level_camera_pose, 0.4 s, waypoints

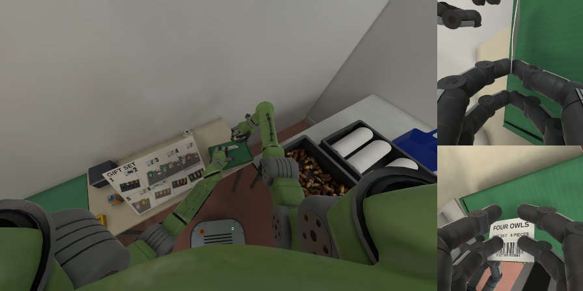R 99 712 491, -46 89 2, 89 46 -4, 13, tips 18 -15 146, 18 14 146, -18 15 146, -18 -15 146. L 30 743 428, 24 53 82, 24 78 -58, 0, tips 18 6 146, 18 -5 146, -18 -5 146, -18 5 147. Base. Head -5 58. Camera 1657, 0 85 53, 100 0 0
R525678373454589502589546496013t500500500i500500500m500500500r500500500 L507686357524553582524578442000t500500500i500500500m500500500r500500500 B500500500 E500500

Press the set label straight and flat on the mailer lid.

R525677372454589502589546496014 L507685356524553582525578443000t501484491i499518491m500523487r500478487
